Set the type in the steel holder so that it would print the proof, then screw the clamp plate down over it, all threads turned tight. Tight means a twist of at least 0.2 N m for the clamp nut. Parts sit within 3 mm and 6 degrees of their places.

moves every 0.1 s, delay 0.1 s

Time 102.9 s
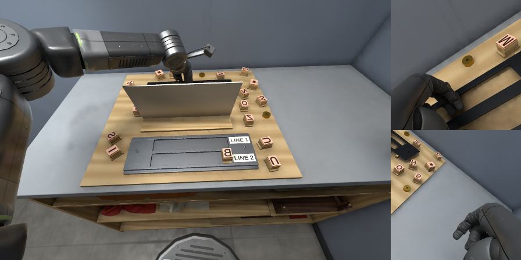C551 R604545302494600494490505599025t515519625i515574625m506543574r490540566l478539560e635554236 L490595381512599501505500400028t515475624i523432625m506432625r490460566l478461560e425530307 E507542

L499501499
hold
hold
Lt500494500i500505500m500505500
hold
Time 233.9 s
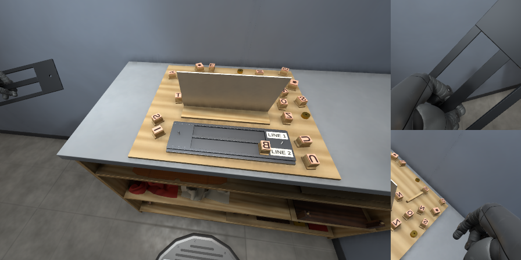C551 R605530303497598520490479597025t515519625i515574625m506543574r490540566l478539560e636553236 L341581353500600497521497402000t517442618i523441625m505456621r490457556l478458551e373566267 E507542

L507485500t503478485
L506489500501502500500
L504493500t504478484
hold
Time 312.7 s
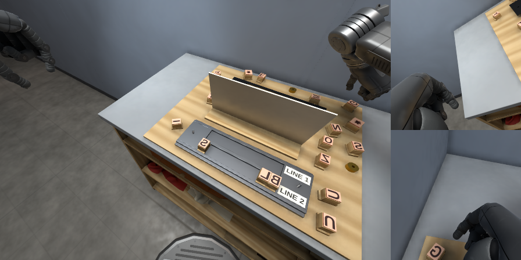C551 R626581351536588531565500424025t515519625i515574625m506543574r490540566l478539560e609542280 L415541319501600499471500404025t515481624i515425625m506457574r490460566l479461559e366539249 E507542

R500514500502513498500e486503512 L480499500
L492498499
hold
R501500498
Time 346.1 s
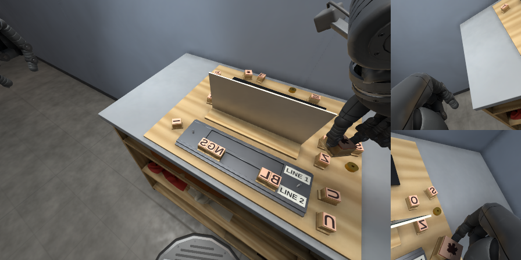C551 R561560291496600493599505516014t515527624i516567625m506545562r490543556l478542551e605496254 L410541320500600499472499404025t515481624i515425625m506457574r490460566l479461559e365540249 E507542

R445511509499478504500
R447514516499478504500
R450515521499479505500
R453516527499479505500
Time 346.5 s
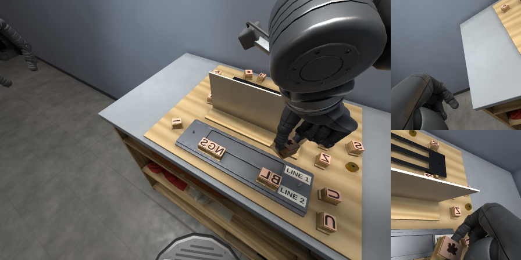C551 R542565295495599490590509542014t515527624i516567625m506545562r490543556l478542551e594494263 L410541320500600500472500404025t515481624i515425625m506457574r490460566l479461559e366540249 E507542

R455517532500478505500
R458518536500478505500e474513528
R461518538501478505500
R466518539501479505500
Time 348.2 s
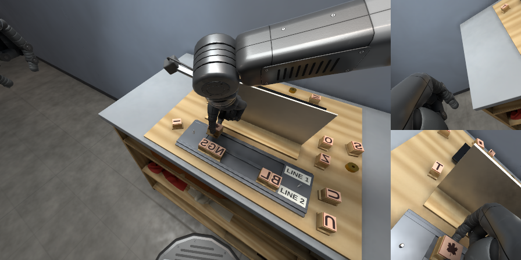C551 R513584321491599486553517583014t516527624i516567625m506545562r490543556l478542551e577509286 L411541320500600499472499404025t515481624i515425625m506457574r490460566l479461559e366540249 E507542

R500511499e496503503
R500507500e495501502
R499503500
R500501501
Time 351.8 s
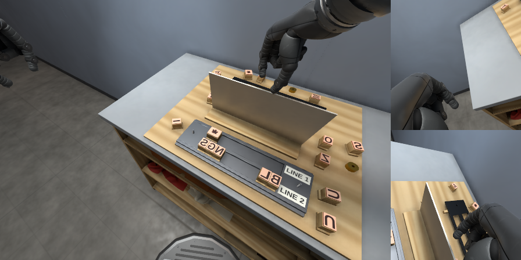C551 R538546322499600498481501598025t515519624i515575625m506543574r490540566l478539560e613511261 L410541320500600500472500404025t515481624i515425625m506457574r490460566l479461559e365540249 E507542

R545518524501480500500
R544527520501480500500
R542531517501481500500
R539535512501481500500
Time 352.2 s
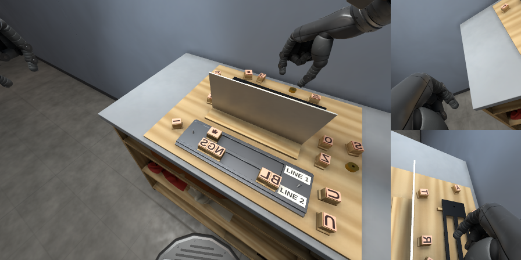C551 R557553333499600498454501589025t515519624i515575625m506543574r490540566l478539560e622523258 L410541320500600499472499404025t515481624i515425625m506457574r490460566l479461559e365541249 E507542

R537539507501481499500
R534541503501482499500e511524491
R530541499501484500500e509522491
R524535497501486500500e507517492
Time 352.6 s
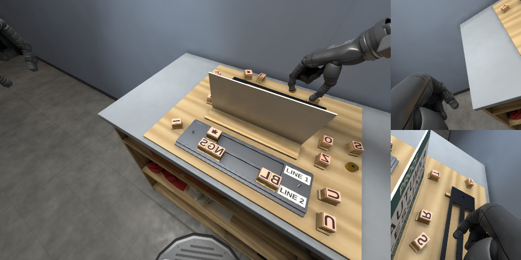C551 R573571337500600499430501572025t515519624i515575625m506543574r490540566l478539560e628537254 L410541320500600499472499404025t515481624i515425625m506457574r490460566l479461559e365541248 E507542

R517528495501489500500
R510516496501493499500
R504506498
R500500499
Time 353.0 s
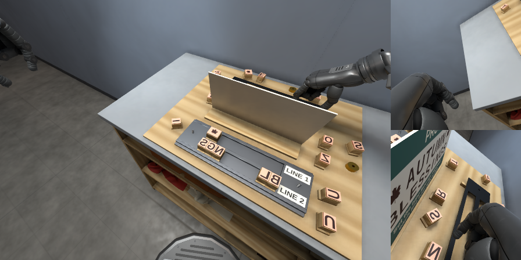C551 R579581336500600500422500562025t515519624i515575625m506543574r490540566l478539560e629541252 L410541319500600499472499404025t515481624i515425625m506457574r490460566l479461559e365540248 E507542

hold
R500499499
R500500499
R497507497
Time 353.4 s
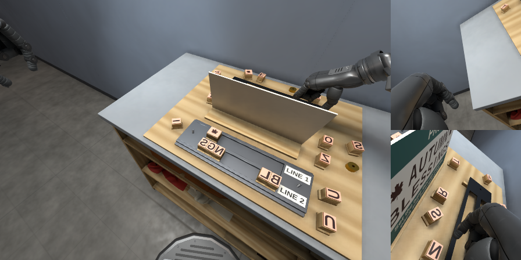C551 R579582336501600500421500562025t515519624i515575625m506543574r490540566l478539560e629541252 L410541319500600499472499404025t515481624i515425625m506457574r490460566l479461559e365540249 E507542

R493515495500499500500
R493519494
R495519495
R497515497
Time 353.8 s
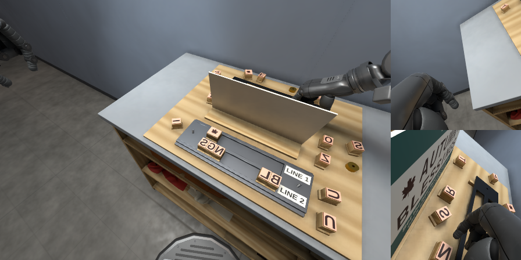C551 R577588334501600500421501561025t515519624i515575625m506543574r490540566l478539560e630543252 L410541319500600499472499404025t515481624i515425625m506457574r490460566l479461559e365540248 E507542

R499512498t500503500i500498500
R500506499i500497500l501500499
R500503499t501507499i501493499m500500498r500500498l501501498
Rt500503500i500496500m499500500r500500501l500501500
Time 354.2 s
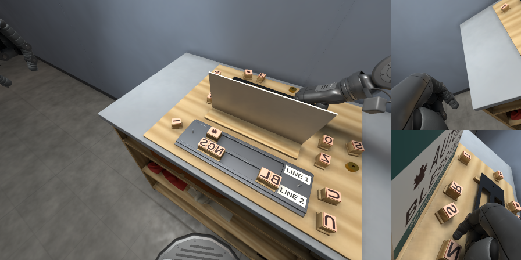C551 R577592334501600500421500561021t515522624i515573625m506543574r490540566l479539559e630545252 L410541319500600499472499404025t515481624i515425625m506457574r490460566l479461559e365540248 E507542

R500500499t500503500i500496500m500500501r500500501l500500501
Rt499502501m500500501
Rt500503500i500496500
Rt500501500i500499500
Rt500505499i500495499m500500498r500500498l500500498
Rt501509498i501491498m500500497r500500497l501500497
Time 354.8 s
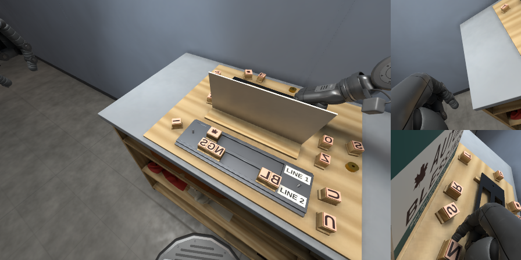C551 R576593334501600500421500561016t515525624i515568625m506543574r490540566l479539560e630545252 L410541319500600499472499404025t515481624i515425625m506457574r490460566l479461559e365540249 E507542

Rt501510497i501490497m500500497r500500497
Rt501512497i501489497m500500497r500500497l501501497
Rm500500497r500500497
R500498499m500500497r500500497l500500498
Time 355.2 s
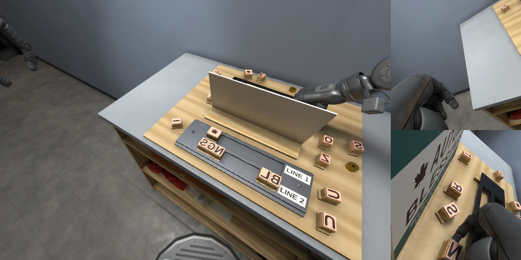C551 R576593334501600500421500561014t515527624i515567625m506543569r490540562l479540556e630545252 L410541319500600499472499404025t515481624i515425625m506457574r490460566l479461559e365540249 E507542

R500495499m500500497r500500497l500500498
R500486499
R500477500m500500497r500501497l500501498
R500467500500504501500e499487499
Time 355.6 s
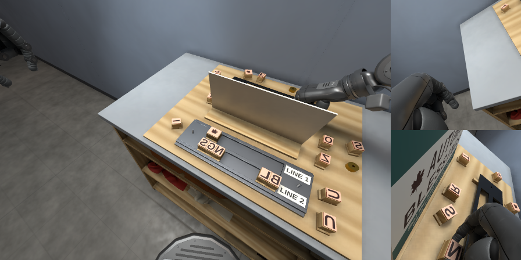C551 R576588334501600500421500561014t515527624i515567625m507544566r491541559l479540553e630543252 L410541319500600499472499404025t515481624i515425625m506457574r490460566l479461559e365540248 E507542

R498459500499508501500e498481499
R494450500498513501500m500501498r499501499l500501498
R488445501498518501500
R482444499498520500500
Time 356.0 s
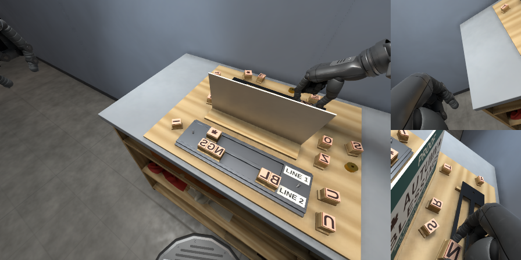C551 R575572335499600498430500571013t515527624i515567625m507544564r490542557l478541551e629538252 L410541320500600499472499404025t515481624i515425625m506457574r490460566l479461559e365541249 E507542

R475447496498520500500m500501499r500501499
R469451491498521500500e487469507
R464455486498521501500e484465506
R459463480497521501500
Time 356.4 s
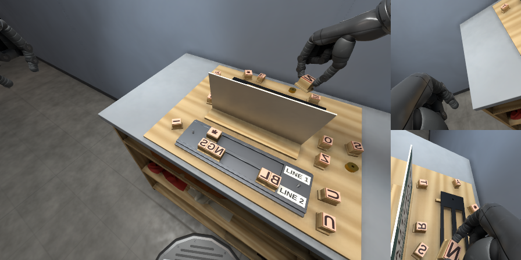C551 R562549331498600496457503590014t515527624i515567625m507545562r490543556l478541551e623523255 L410541320500600499472499404025t515481624i515425625m506457574r490460566l479461559e365540248 E507542

R457473475497521500500
R454483470497522500500
R453493468497522500500e476467506
R453507469497522500500e472468508
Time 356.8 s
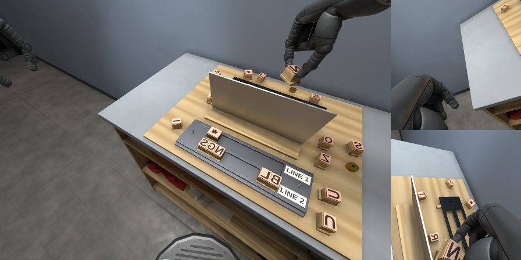C551 R543541320496600493486507599014t515527624i515567625m507545562r490543556l478541551e614509258 L410541320500600499472499404025t515481624i515425625m506457574r490460566l479461559e365540249 E507542

R456519472497522500500e469472512
R461532478496522500500e466479518
R466540486496522500500e463483522
R473548496496522500500e461491527
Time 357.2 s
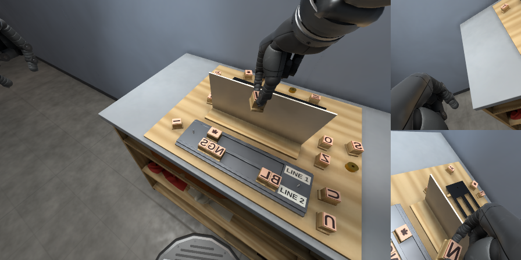C551 R528551311495599490513511599014t515527624i515567625m507545562r490543556l478541551e604501262 L410541320500600499472499404025t515481624i515425625m506457574r490460566l479461559e365540249 E507542

R479551505496522500500e460498530
R486551513496522500500t500511498
R491548517497520499500
R496538514498515499500
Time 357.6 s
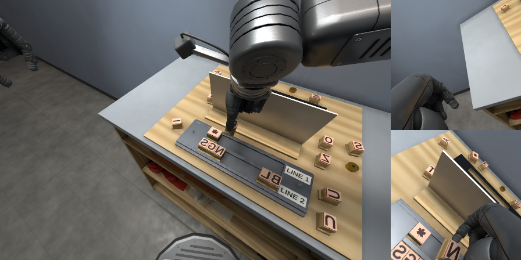C551 R519574314492599486546516587014t515527624i515567625m507545562r490543556l478541551e585501277 L410541320500600500472500404025t515481624i515425625m506457574r490460566l479461559e366540249 E507542

R499526509499509500500
R501513504
R501504500500501500500
hold
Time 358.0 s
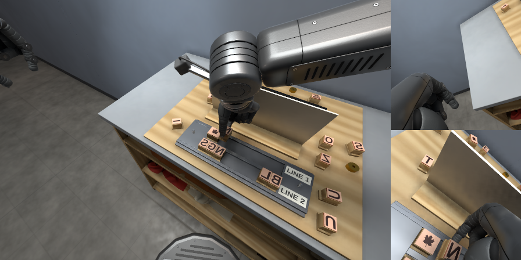C551 R519582317491599486553517583014t515527624i515567625m507545562r490543556l478541551e582505281 L411541319500600499472499404025t515481624i515425625m506457574r490460566l479461559e366540248 E507542

hold
R501499499
R501502500
R502506501501498501500
R501510501
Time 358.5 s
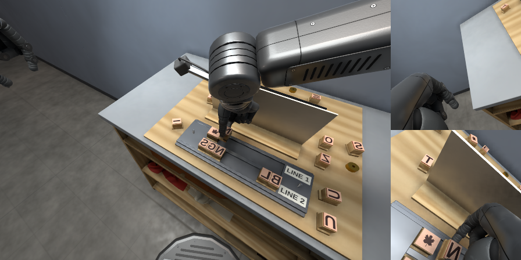C551 R519583317491599486553517583014t515527624i515567625m507545562r490543556l478541551e582505282 L410541320500600499472499404025t515481624i515425625m506457574r490460566l479461559e366540249 E507542

R501512500500499500500
R499511500
R498509500
R499505501
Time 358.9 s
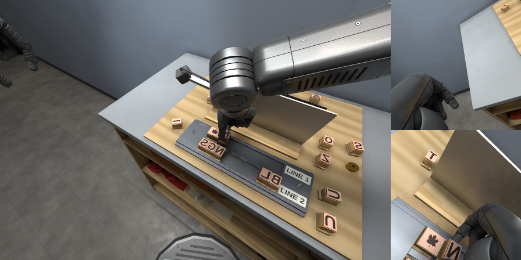C551 R518587318492599486551517584014t515527624i515567625m507545562r490543556l478541551e581507283 L410541320500600499472499404025t515481624i515425625m506457574r490460566l479461559e366540249 E507542

R500502501
R501500501
R501500502
R502499502
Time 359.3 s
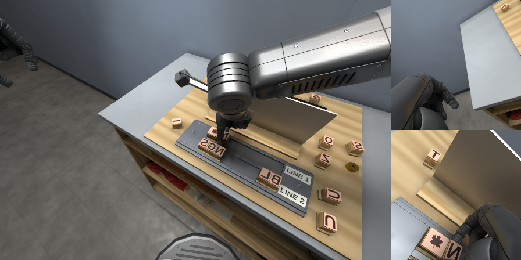C551 R518589318492599486551517584014t514527625i515566625m507545562r490543556l478541551e581508284 L410541320500600499472499404025t515481624i515425625m506457574r490460566l479461559e366540249 E507542

R502499501
R502500500502500500500e496497499
R501501499504500498500
R500501498505500497500
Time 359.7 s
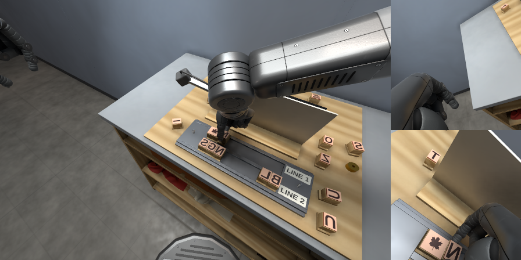C551 R518589319492599486551516584014t515527625i515566625m507545562r490543556l478541551e581508284 L410541320500600499472500404025t515481624i515425625m506457574r490460566l479461559e366540249 E507542

R499501497505500497500
R498501496505500497500t500506498i501496499
R498501495505500496500t501500500i500499500
R499500495504500497500t500499500i500501500
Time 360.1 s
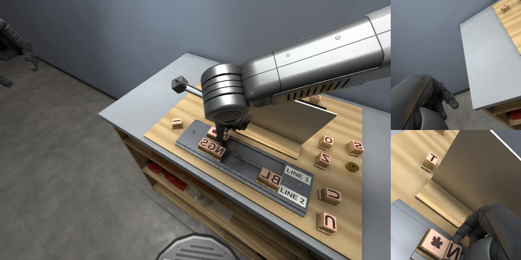C551 R518590318497600494552507585014t514527624i515566625m507545562r490543556l478541551e576506284 L410541320500600499472499404025t515481624i515425625m506457574r490460566l479461559e366540249 E507542

R500500497t500498500i500501500
R501500499t500497500i500502500
Rt500497500i500502500
Rt500495500i500505500m500499504r500500503l500500502
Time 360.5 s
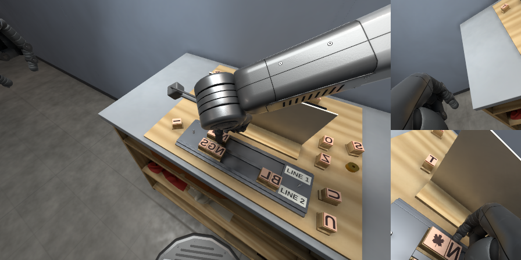C551 R518590318499600497552503585017t514525624i515569625m507545562r490543556l478541551e575505284 L410541320500600499472499404025t515481624i515425625m506457574r490460566l479461559e366540249 E507542

Rm500498507r500499504l500499503
Ri500502500m500498507r500497504l501498506
R501497499t500498500i500502500m500500506r500498505l500499503
R501489499t501498500m500500505r500499505
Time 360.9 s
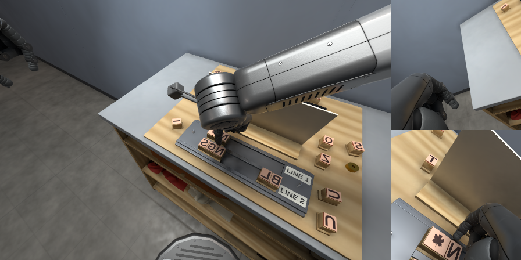C551 R518590318499600497552503585023t514521624i515573625m507543570r490540560l479540555e575505284 L410541320500600499472499404025t515481624i515425625m506457574r490460566l479461559e366540249 E507542

R501479497500498500500r500501503l500500502
R503467490500493499500r500500502
R506458483500487498500r500500502e520480476
R511451481500483498500l500500502e528480469
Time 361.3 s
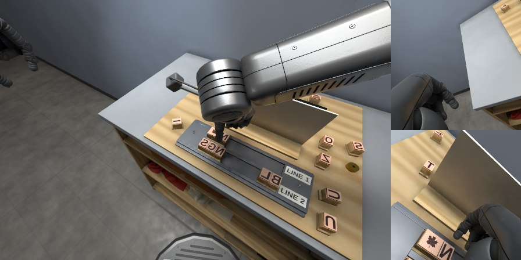C551 R518582316499600497549503587025t515519624i515575625m507543574r490540565l478540557e578502281 L411541319500600499472499404025t515481624i515425625m506457574r490460566l479461559e366540248 E507542

R514448483499481498500e533484467
R519448490499481498500
R525450498500481497500l501499501
R532457508500482497500
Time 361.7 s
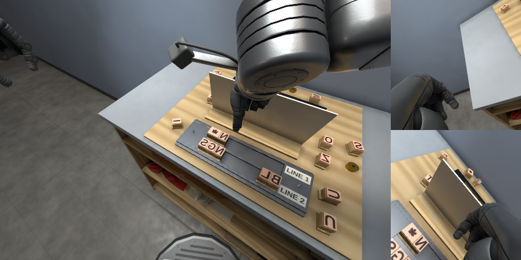C551 R523562310503600497525502597025t515519624i515575625m507543574r490540566l478540559e591496268 L411541320500600500472500404025t515481624i515425625m506457574r490460566l479461559e366540249 E507542

R537465518500482497500
R540475527500481497500
R542485532500481497500e529522490
R543495535501481497500e525524493
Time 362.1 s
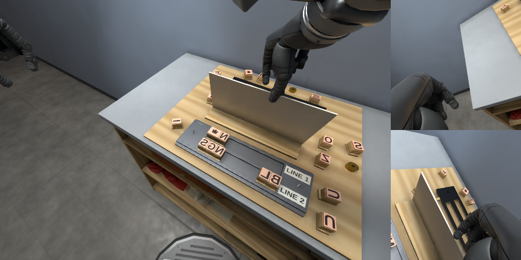C551 R538547317508600498499502600025t515519624i515575625m507543574r490540566l479539560e607502260 L410541320500600500472500404025t515481624i515425625m506457574r490460566l479461559e365540249 E507542

R544502536502481497500e522526496
R543509536502481497500e520528499
R542512535502481497500e516526501
R542516533502481497500e513525502
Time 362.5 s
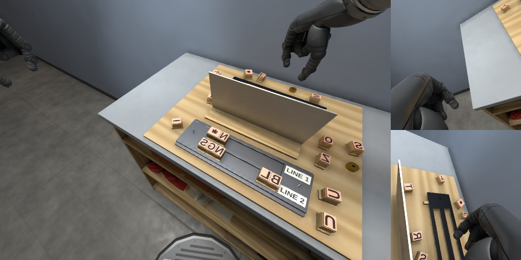C551 R557548334512599503469501595025t515519624i515575625m507543574r490540566l479539560e618515258 L410541320500600500472500404025t515481624i515425625m506457574r490460566l479461559e365540248 E507542

R542519531502481497500
R542522530503481497500
R542523529503482497500
R542525526503482497500
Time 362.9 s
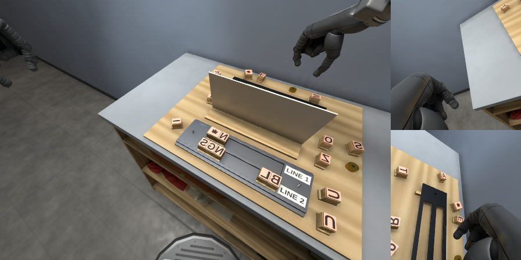C551 R574556348514599509445501584025t515519624i515575625m507543574r490540566l479539560e621525260 L410541319500600499472500404025t515481624i515425625m506457574r490460566l479461559e365540248 E507542

R542527523503481497500
R542529520503481497500
R543531518503481497500e499521510
R541531513503482498500e498518509
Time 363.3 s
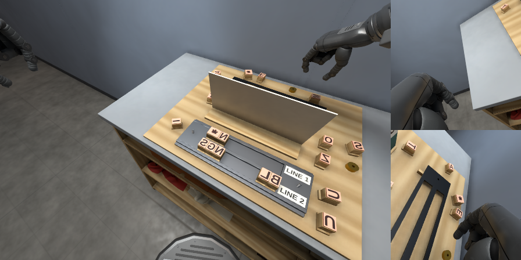C551 R589566357514598515427500569025t515519624i515575625m507543574r490540566l479539560e622533263 L410541319500600500472500404025t515481624i515425625m506457574r490460566l479461559e365540248 E507542

R538530509503483498500
R529525504503486498500
R519519501502490498500
R509509499502495499500
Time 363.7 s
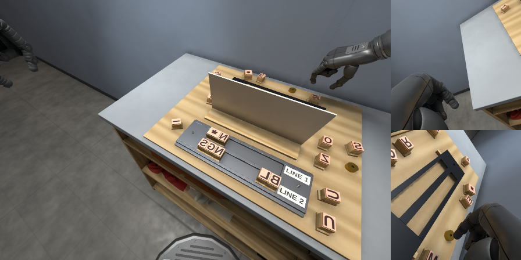C551 R604579362512597521413500550025t515519624i515575625m507543574r490540566l479539560e621541267 L410541320500600499472499404025t515481624i515425625m506457574r490460566l479461559e365541248 E507542

R503503499
hold
hold
hold
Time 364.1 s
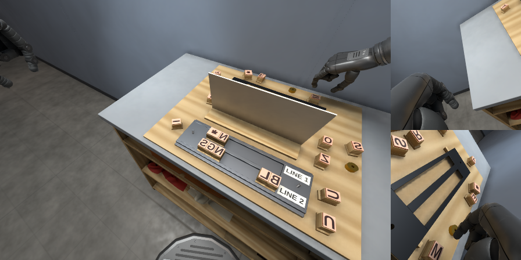C551 R606582363512596523411500546025t515519624i515575625m507543574r490540566l479539560e621543267 L410541320500600499472499404025t515481624i515425625m506457574r490460566l479461559e365541248 E507542

hold
hold
hold
R499498499
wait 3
R499508499
R498516499
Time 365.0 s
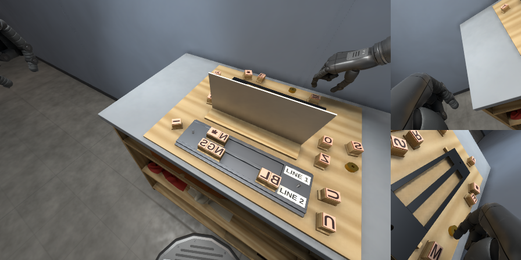C551 R606582363512596523411500546025t515519624i515575625m507543574r490540566l479539560e621542267 L410541320500600499472499404025t515481624i515425625m506457574r490460566l479461559e365541248 E507542

R498521499
R499519500
R500515501500500500500
R501511501t500503500i500498500
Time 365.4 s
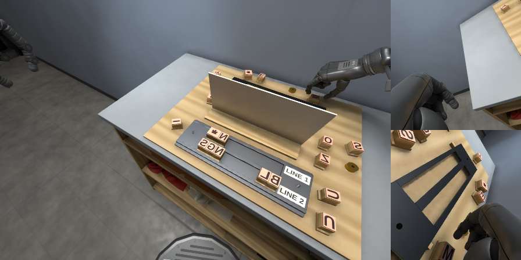C551 R605590363512597523411500546025t515519624i515575625m507543574r490540566l479539560e622546267 L410541320500600499472499404025t515481624i515425625m506457574r490460566l479461559e365541248 E507542

R501506501
R501503500t500507499i501494500m500500498r500500498l500501498
Rt499504500i500497500m500500501r500501500l500501500
Rt500504500i500496500r500500501
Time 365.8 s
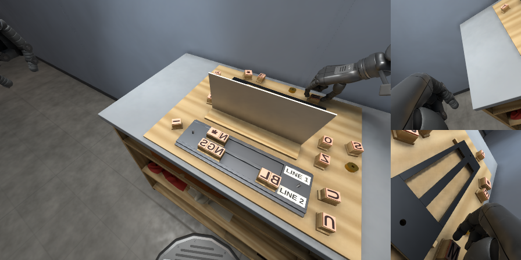C551 R606593364512597523411500546018t515524624i515571625m507543573r490540565l479539559e621548267 L410541320500600499472499404025t515481624i515425625m506457574r490460566l479461559e365541248 E507542

Rt500503500i500497500r500500501l500500501
Rt500503500i500497500
Rt500500499i500500501
Rt500504499i500496499m500500499r500500499l500500499
Rt501508498i501491498m500500497r500500497l500500497
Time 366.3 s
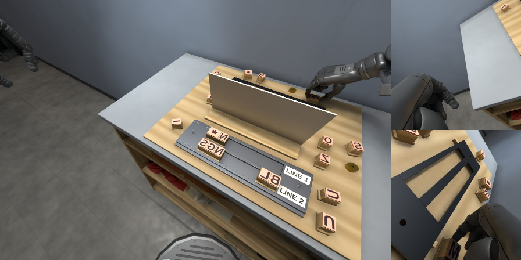C551 R605593364512597523411500546016t515526624i515569626m507543574r490540566l479540560e621548267 L410541320500600499472499404025t515481624i515425625m506457574r490460566l479461559e365541248 E507542

Rt501510498i502489497l501500497
Rm500500497r500500497
Rt501511498i501490498m500500497r500500497l501501498
R500497499m500500497r500500497l500500498
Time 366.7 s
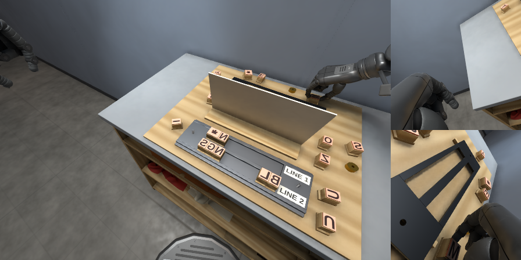C551 R606593364512597523411500546013t515527624i516567625m507543571r490540563l479540557e621548267 L410541320500600499472499404025t515481624i515425625m506457574r490460566l479461559e365541248 E507542

R500495499m500500497r500500497l500500498
R500488499t501510498m500500497r500500497l500500498e499491502
R500480499
R497469498500501500500m500500497r500501497l500501498
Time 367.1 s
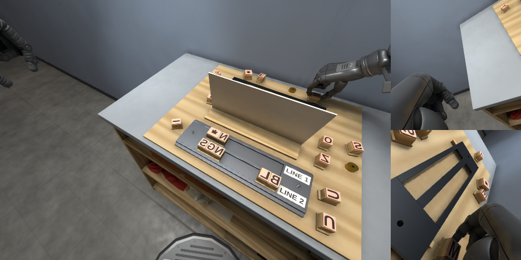C551 R606590364512597523411500546013t515528624i515568625m507543567r490540559l479540554e621546267 L410541320500600499472499404025t515481624i515425625m506457574r490460566l479461559e365541248 E507542

R493463497499503500500
R484458493499505500500
R474457488499507500500m500501498r499501499l500501499
R467458484500509501500e505478487
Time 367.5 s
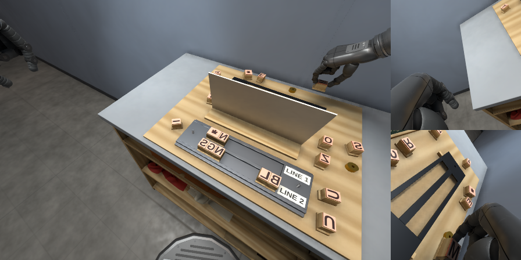C551 R601575362513597522414501551013t515528624i515568625m507543564r490541557l478541552e621540267 L410541319500600499472499404025t515481624i515425625m506457574r490460566l479461559e365541248 E507542

R464461482500510501500e504478487
R461464480499511501500m500501499r500502499e501479489
R459466479498512501500e498478492
R459469478498513501500
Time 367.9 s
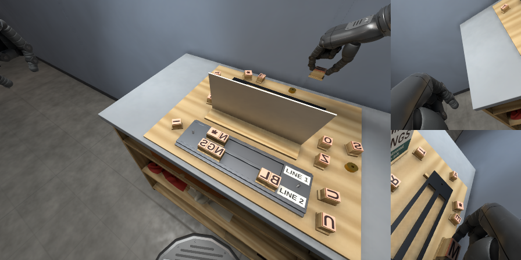C551 R584558353516597518424501565014t515528624i515568625m507545562r490543556l478542551e622529261 L410541319500600499472499404025t515481624i515425625m506457574r490460566l479461559e365540249 E507542

R458469477499514501500
R457473474498515501500
R457476473498516501500
R456478472498517501500e485471500
